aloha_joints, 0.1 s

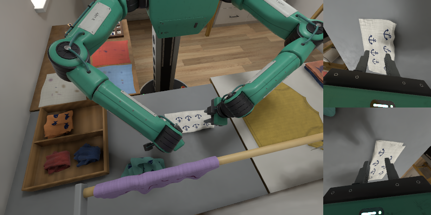R joints 86 33 -108 79 -61 74 -73, 596 -154 85, -37 28 -89, -89 -39 24, 38. L joints 85 20 -104 85 -72 75 -48, 552 24 95, -32 -14 -94, 91 -33 -26, 38. Torso joints 652. Base. Camera 826 -283 719, -50 15 -85, 24 97 3
[1.483, 0.353, -1.808, 1.484, -1.263, 1.316, -0.832, 0.35, 1.505, 0.573, -1.891, 1.382, -1.062, 1.293, -1.279, 0.34, 0.652, 0.000, 0.000, 0.000]

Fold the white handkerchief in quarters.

[1.513, 0.312, -1.829, 1.525, -1.321, 1.336, -0.852, 0.35, 1.508, 0.562, -1.883, 1.380, -1.088, 1.323, -1.383, 0.34, 0.652, 0.000, 0.000, 0.000]
